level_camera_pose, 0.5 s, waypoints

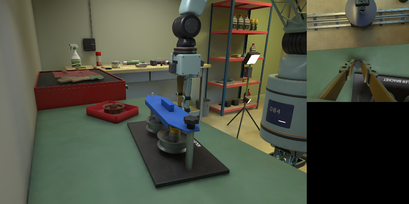R 123 278 809, 0 100 0, 26 0 -97, 31. Camera 314, 0 28 96, 100 0 0
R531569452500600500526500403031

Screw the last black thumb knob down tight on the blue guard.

R531564452500600500538500407000
